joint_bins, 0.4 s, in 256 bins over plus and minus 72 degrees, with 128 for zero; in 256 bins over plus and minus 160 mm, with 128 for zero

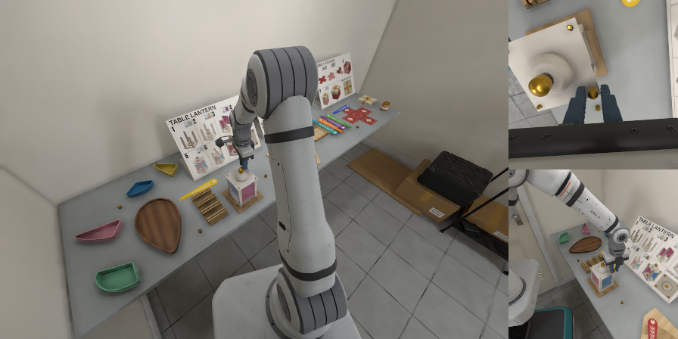R joints -4 30 105 0 44 82, 579 34 140, 0 0 -100, 98 20 0, 20. Torso joints 485. Base. Head -14 47. Camera 1 131 736, 66 -17 -73, -24 -97 0

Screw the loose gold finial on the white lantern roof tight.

128 128 128 128 128 39 45 128 128 128 128 128 128
